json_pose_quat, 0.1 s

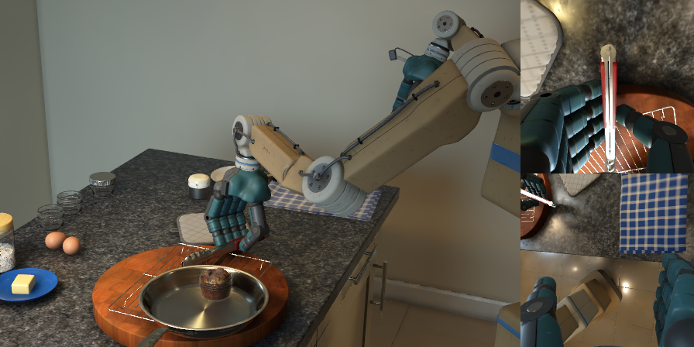R 623 7 281, -1 42 -91, 73 -62 -30, 156, tips 0 -96 181, 43 93 184, 14 93 184, -14 93 184, -43 93 184. L 527 512 74, -2 14 -99, -92 -40 -3, 13, tips 0 25 178, 43 -14 182, 14 -14 182, -14 -14 182, -43 -14 182. Camera -1079 1159 908, 86 -37 -36, -39 -92 2
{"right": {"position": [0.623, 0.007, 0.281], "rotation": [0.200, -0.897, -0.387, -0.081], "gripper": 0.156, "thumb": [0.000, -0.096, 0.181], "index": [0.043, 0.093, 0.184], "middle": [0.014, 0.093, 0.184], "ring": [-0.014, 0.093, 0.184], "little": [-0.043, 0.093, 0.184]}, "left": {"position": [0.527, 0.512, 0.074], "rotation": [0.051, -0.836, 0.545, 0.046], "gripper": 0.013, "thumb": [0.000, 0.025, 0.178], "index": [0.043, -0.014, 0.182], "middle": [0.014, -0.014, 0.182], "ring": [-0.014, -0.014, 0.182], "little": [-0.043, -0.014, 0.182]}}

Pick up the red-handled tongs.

{"right": {"rotation": [0.200, -0.896, -0.387, -0.081]}, "left": {"position": [0.524, 0.508, 0.094], "rotation": [0.045, -0.838, 0.543, 0.030], "gripper": 0.000, "thumb": [0.000, 0.015, 0.175], "index": [0.043, -0.009, 0.180], "middle": [0.014, -0.009, 0.180], "ring": [-0.014, -0.009, 0.180], "little": [-0.043, -0.009, 0.180]}}
